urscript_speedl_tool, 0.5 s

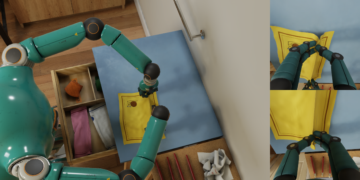R 159 1373 407, 0 100 1, 97 0 24, 0, tips 0 -9 146, 12 4 147, -12 4 147. L 126 1372 596, -1 100 0, 98 1 21, 0, tips 0 9 146, 12 -4 147, -12 -3 147. Base. Camera 2180, 4 91 41, 100 -5 0

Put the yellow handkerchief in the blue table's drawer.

speedl(in_tool([-0.001, 0.001, -0.019, 0.00, 0.00, 0.00]), a=5) # right
rq_move(254) # right
set_thumb([0.000, 0.000, 0.000]) # right
set_index([0.000, 0.000, 0.000]) # right
set_middle([0.000, 0.000, 0.000]) # right
speedl(in_tool([0.000, -0.003, -0.017, -0.01, 0.00, -0.02]), a=5) # left
rq_move(255) # left
set_thumb([0.000, 0.000, 0.000]) # left
set_index([0.000, 0.000, 0.000]) # left
set_middle([0.000, 0.000, 0.000]) # left
set_base([0.000, 0.000, 0.000])
